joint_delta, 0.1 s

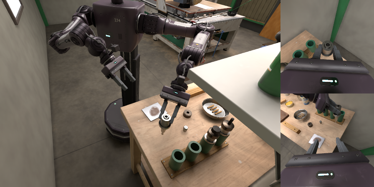R joints 75 1 -60 82 -67 -13 -104, 489 243 1125, 13 74 -66, 99 -17 1, 60. L joints 110 92 -110 104 -37 -3 -89, 591 443 1078, 79 -13 -60, -17 -99 0, 35. Torso joints 756. Camera 966 447 1542, -70 -22 -68, -32 95 2

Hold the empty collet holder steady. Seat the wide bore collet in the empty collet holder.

R500511506513490505506500 L499442517428486457563479
